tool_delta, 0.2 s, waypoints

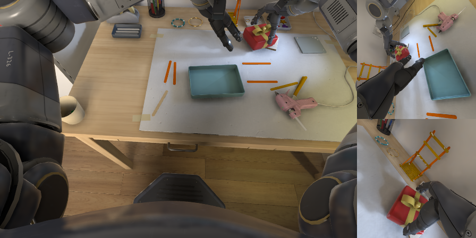R 335 423 613, -2 100 7, -32 -7 95, 96, tips 15 -12 123, 24 106 124, 6 106 125, -10 40 66, -21 39 59. L 89 345 436, -21 98 5, -91 -17 -37, 49, tips 68 -88 87, 34 -145 95, 5 -157 97, -23 -148 93, -49 -124 82. Camera 476, 0 89 46, 100 0 0

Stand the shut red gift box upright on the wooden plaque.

R500500509500500500500i500500500m500500500r500500500l500500500 L500500500500500500501t500501500i501499498m501499499r500499500l500500501
